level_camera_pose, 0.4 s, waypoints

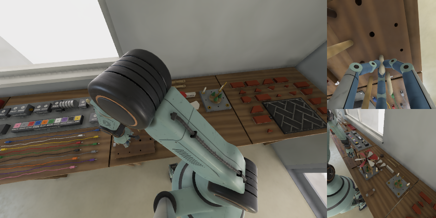R -227 688 182, -1 100 0, -66 -1 -75, 6, tips 0 -11 145, 10 6 144, -9 5 145. Base. Camera 754, 0 86 51, 100 0 0
R443672295499600500434499425006t500500500i500500500m500500500 B500500500

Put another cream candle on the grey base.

R444667296499600500433500426023t500524484i470482475m529484476 B500501500
